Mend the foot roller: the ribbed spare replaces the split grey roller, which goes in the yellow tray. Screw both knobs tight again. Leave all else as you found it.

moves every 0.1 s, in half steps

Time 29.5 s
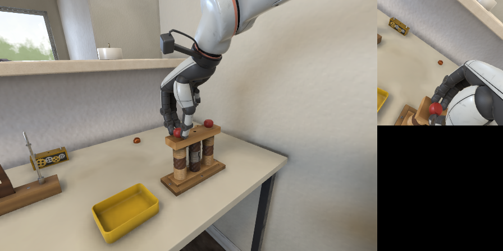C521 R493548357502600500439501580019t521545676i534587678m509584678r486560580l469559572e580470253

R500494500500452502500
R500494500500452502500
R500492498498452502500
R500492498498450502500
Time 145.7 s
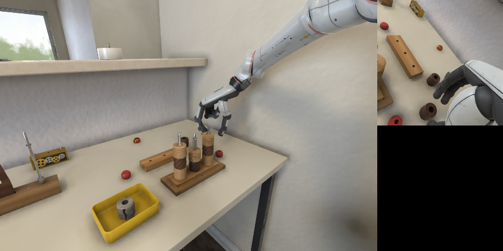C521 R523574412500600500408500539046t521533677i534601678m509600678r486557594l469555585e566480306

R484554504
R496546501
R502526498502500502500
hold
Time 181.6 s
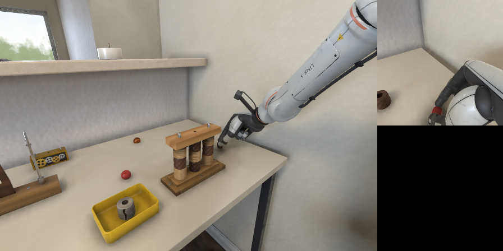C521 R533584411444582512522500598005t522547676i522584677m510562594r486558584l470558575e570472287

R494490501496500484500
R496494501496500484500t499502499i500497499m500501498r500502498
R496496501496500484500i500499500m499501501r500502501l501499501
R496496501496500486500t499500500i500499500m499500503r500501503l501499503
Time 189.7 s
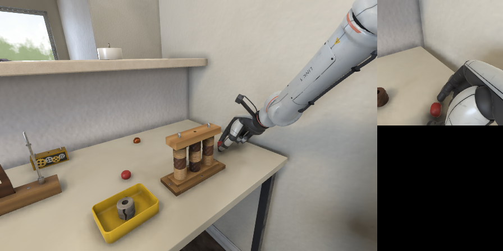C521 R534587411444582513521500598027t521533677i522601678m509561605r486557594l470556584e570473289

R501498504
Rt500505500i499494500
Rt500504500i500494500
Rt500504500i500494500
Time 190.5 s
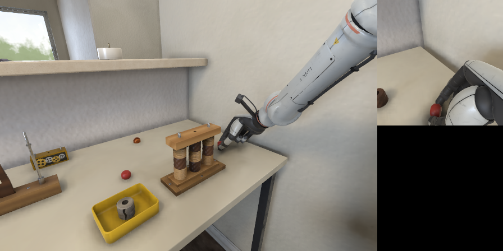C521 R534587411444582513521500598012t521542677i522588679m509561605r486557594l470556584e570473289

Rt501505499i501494498m500500499r500500498l501500499
Rt501509497i501491497m500500495r500500496l501501496
Rt501511497i501491497r500500496
Rt501512497i502490497m500500495r500500496l501501496
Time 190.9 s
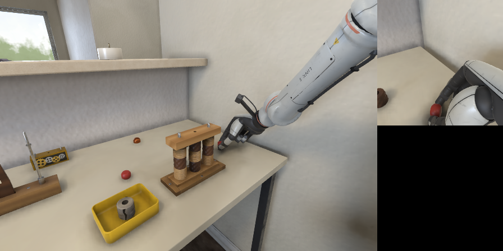C521 R534587411444582513521500598011t521542676i522587678m509562601r486557590l470557581e570473289

Rm500500496r500500496l501501497
Rt501511498m500500496r500500496l500501497
Rm500500496r499501496l500500497
Rt501510498m500500496r499501496l500501497
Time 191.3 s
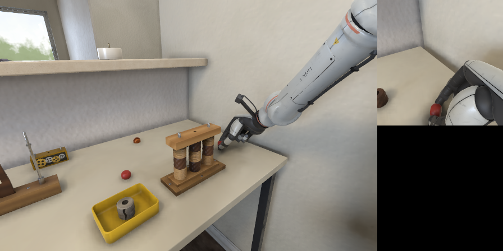C521 R534587411444582513521500598010t521543677i523587678m509562596r486558585l470558577e570473289

Rm500500496r500501496l500501497
Rm500500496r500501496l500501497
R500496498t501511497m500501496r500501497l500501497
R500492498
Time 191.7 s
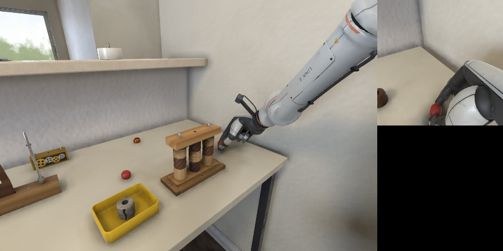C521 R534587411444582513522500598011t521543677i523587678m509562591r486559581l469559573e570473289

R500490500m500502498r499502499
R500488500
R498488498497500492500
R496490499496500486500
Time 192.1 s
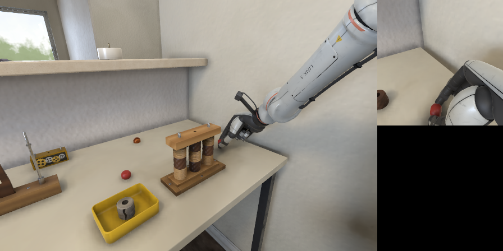C521 R534585411444582512522500598011t521543676i523587678m509564589r485560580l469560572e570472288

R496492499496500484500
R498494498496500486500
R498494500498500486500
R496498501498500486500
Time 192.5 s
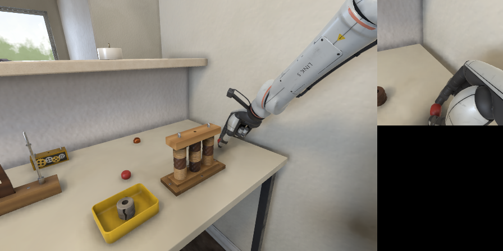C521 R534584411455589510522500598011t521543676i523587678m509564589r485560580l469560572e569472286

R496498499496500488500
R498496500496500488500
R498496500496500486500
R496498501496500484500
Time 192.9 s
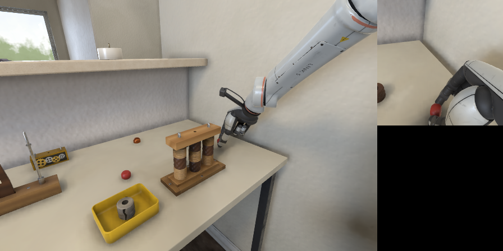C521 R533583411463593508521500598011t521543676i523587678m509564589r485560580l469560572e568472286

R498498500498500486500
R498498500498500486500t502510498r500501499
R498498498496500484500
R494498499495500480500
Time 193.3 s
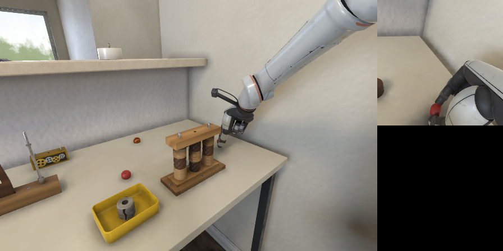C521 R533584411474596506521500598012t522543677i523587678m509564589r486561579l469560572e566472286

R494496501495500474500
R492496501494500471500
R490496503494500467500
R490498503491500463500
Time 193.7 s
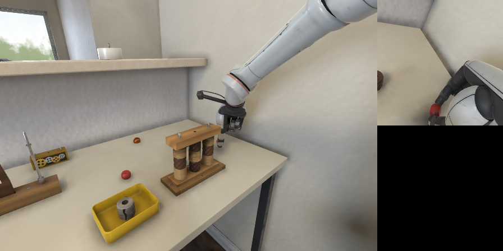C521 R533583412494600501522500598012t522543677i523587678m509564589r486561579l469560572e563473289

R490496503491500463500
R490498501491500465500
R490502499491500463500
R490504499491498463500
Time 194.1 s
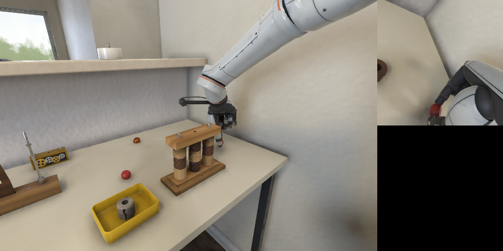C521 R532583412518598496522500598012t522543677i523587678m509564589r486561579l469560572e556477296

R490504501491498463500
R490504501491500463500
R490506501491500463500
R492508501491500465500
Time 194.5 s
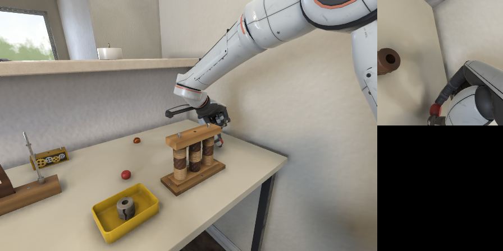C521 R531583413548587490522500598012t522543677i523587678m509564589r486561579l469560572e546483305

R492512499491500465500
R492512499491500463500
R492512501491500463500
R494512501492500467500
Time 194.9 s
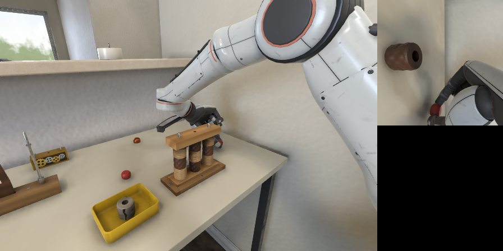C521 R530585413569571485522499598012t522543677i523587678m509564589r486561579l469560572e536492313

R498510498492500473500
R498506498494498483500
hold
R502500500500500498500
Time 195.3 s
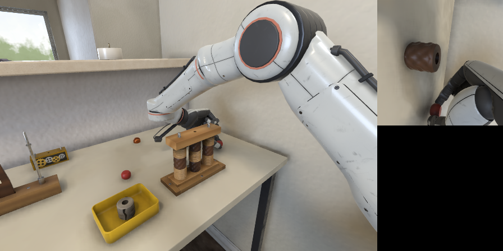C521 R530586413578560483521500598012t522543677i523587678m509564589r486561579l469560572e532498316

hold
hold
hold
R502502498
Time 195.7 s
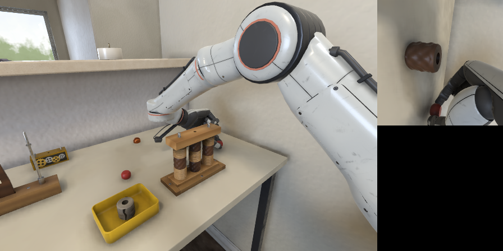C521 R530586413578560483521500598012t522543677i523587678m509564589r486561579l469560572e532498316

R502506498
R502508500
R502506500
R502506500t501511497i500491498
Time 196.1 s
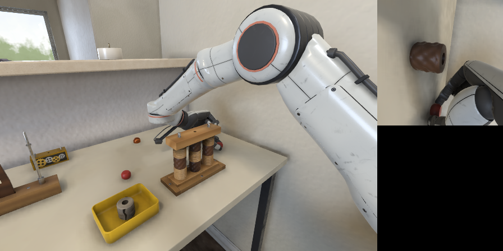C521 R530587413578560483521500598012t522543677i523587678m509564589r486561579l469560572e531498317

R500506498
R502498498
R502496500
hold
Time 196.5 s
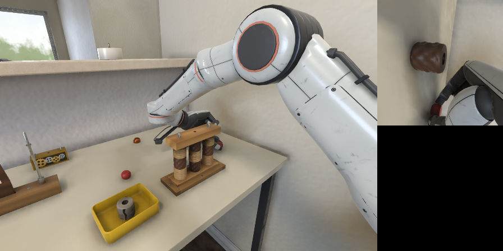C521 R530588413578560483521500598011t522544676i522588679m509564589r486561579l469560572e531499317

hold
R502498498
hold
Rt501508498i501491497
Rt501506499i501493498
R500496498t501505499i501494498m500499501r500500501l501499501
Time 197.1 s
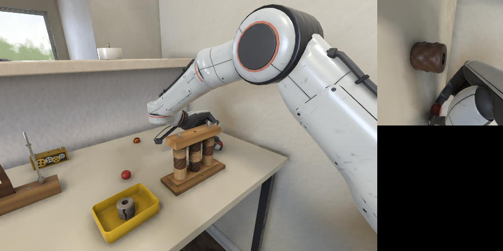C521 R530588413578560483521500598011t522543676i522588678m509564589r486561579l469560572e531498317

Rt501504499i501495499m500499503r500499502l501499502
Rm500499504r500499503l501499503
R502498500t500504499i500496499m500499504r500499504l501499504
Rt500503499m499499504
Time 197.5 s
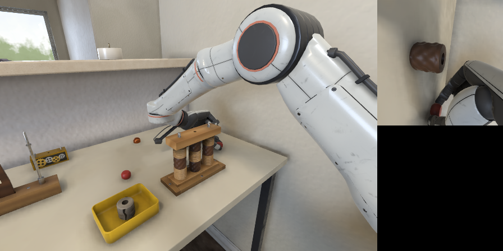C521 R530587413578560483521500598011t522543676i522588679m510563593r486560583l469558575e531498317

Rm499499504r500499503l501499503
Rr500499502
Rt500502500i500497500m500500501l500500501
Rt500501500i500499500m500501499r500500499l500500499
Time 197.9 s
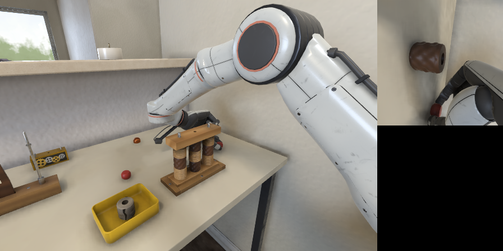C521 R530587413578560483521500598011t522542676i522588679m509562596r486559586l470557578e531498317

Rt500499500i500501500m500501498r500501498l500501499
Rt500499500i500502500
Rt500498500i500502500
Rt500497500i499503500
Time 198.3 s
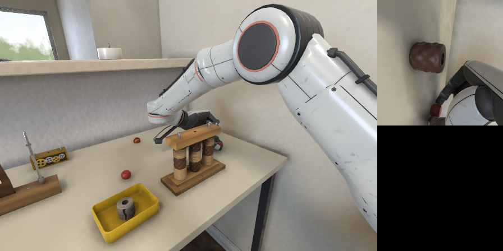C521 R530587413578560483521500598014t522541677i522590679m509563594r486560584l469558577e531498317

Rt500493500i499508499m500499502r500499502l500499502
Rt500492500i500510499m500498505r500499503l501498504
Rt500495500m500498506l501498505
Rm500498505r500500503l501498504
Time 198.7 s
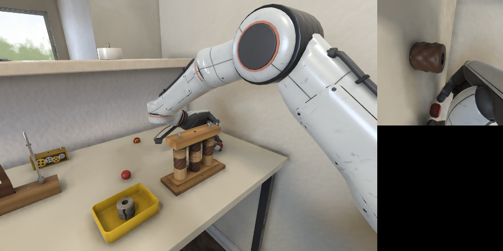C521 R530587413578560483521500598026t522533677i522599678m509561599r486558587l470556580e531498317

Rm500500503r500500503l500500503
Rt499500500m500500503l500500503
Rm500501503r499500503
hold
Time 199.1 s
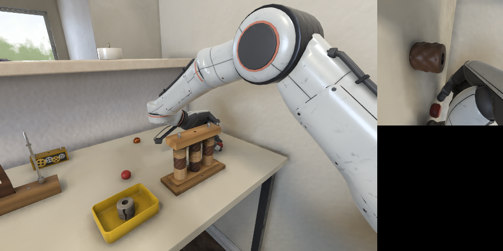C521 R530587413578560483521500598026t521533677i522601678m509560603r486558591l469555584e531498317

Rm500501502r500499502
Rm500501502r500499502
hold
R502492498501496504500
R503472496502484514500
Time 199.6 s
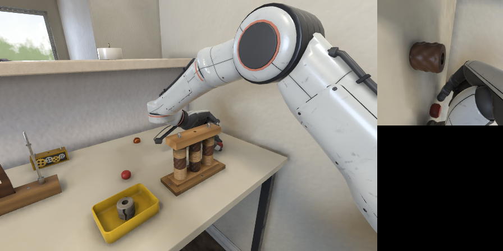C521 R530587413578560483521500598027t521533677i522601678m509561605r486557593l469555584e532497316

R505454495503472526500
R509452493504464534500
R509458491503462536500
R509462491499460538500
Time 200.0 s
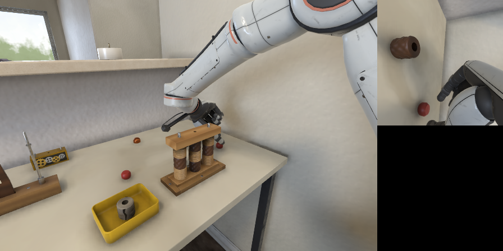C521 R531579413565576503495500600027t521533677i522601678m509561606r486557593l469555584e546481301

R511464493495460539500
R515466492492464535500
R513472492494470529500
R511476494493472527500
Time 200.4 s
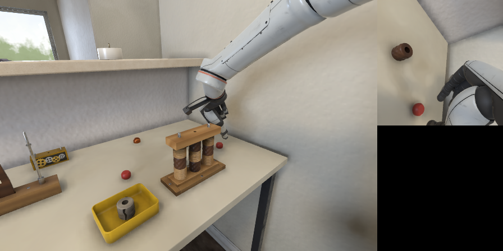C521 R532573412543589513468501595027t521533677i522601678m509561606r486557593l469555584e560473287

R512480496493476523500
R514480496492480519500
R512484496492480517500
R512488496490480517500
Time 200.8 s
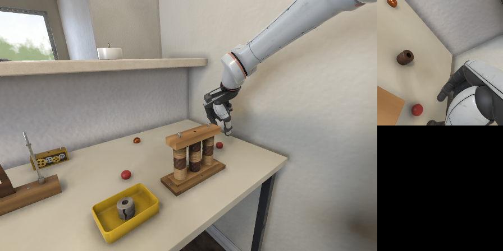C521 R533570411527595514452501588027t521533677i522601678m509561606r486557593l469555584e565471283

R512498496488480518500
R512506496488478518500
R510510499488478518500
R510516499486476520500
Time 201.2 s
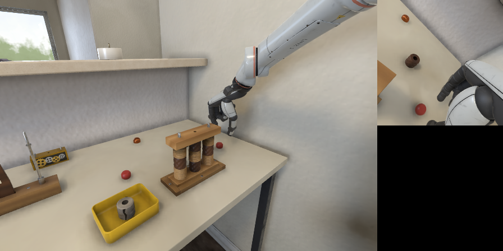C521 R535571410514599509439501579027t521533677i522601678m509561606r486557593l469555584e567472285

R508528501483470522500
R506528503484472520500
R502516502489486511500
hold
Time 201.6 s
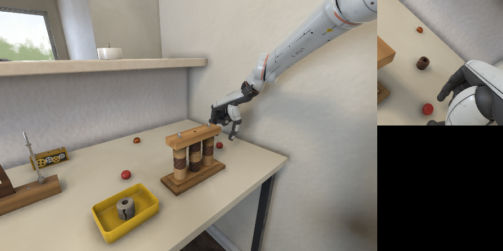C521 R535576410501600501426500568027t521533677i522601678m509561606r486557593l469555584e569475295

hold
hold
Rt500499500i500501500
Rt500490502i501512503m499501514
Rt500473503i503528503m498512541
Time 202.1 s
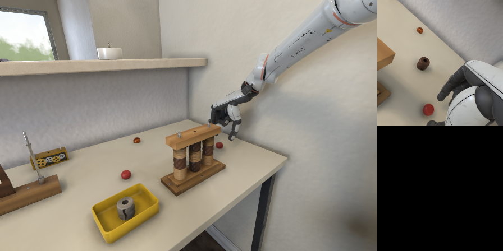C521 R535576410500600500426500568031t521530677i522604679m509561609r486557593l469555584e569475295

Rt500460500i508539500m497550565
Rt501463497i508532497m499580555
Ri508519496m502572528
Rm502538504
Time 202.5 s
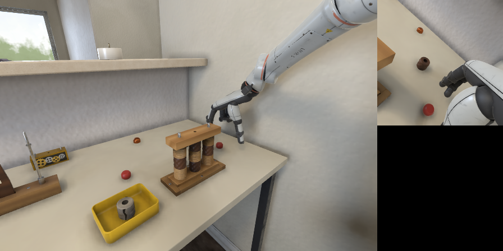C521 R535576410500600500426501568132t522487676i531646678m507635679r486557593l469555584e569475295

Rt500497499m502514499
hold
hold
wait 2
Rt500511502i500495501m500495500
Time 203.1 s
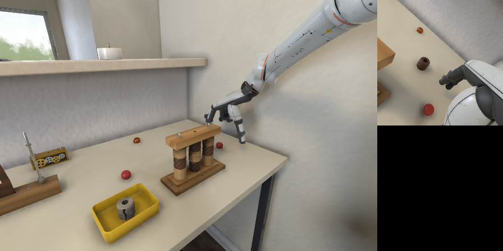C521 R535576410500600500426501568136t522485675i533648677m509649678r486557593l469555584e569475295

R500500498t500517502i500489501m500489500
Rt499516501i500488501m500488500
R498502500t499510500i500489500m500488500
Rt500510500i500490500m500488500
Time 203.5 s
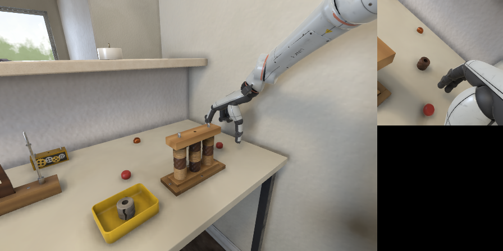C521 R535576410500600500426501568114t521502677i533636679m509637678r486557593l469555584e569475296

Rt500512500i500490500m500488500
R500500498t500512500i500490500m500488500
R498502498t500509500i500490500m500488500
Rt500508500i501490500m500488500
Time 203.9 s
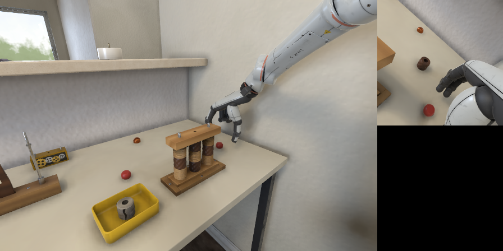C521 R534577410500600500426501568083t521516677i533621678m509620678r486557593l469555584e569475296

R500500498t500508500i501490500m500488500
R500500500t500508500i500489500m500488500
R500502500t500509500i500488500m500488500
Rt500509500i500488500m500495500
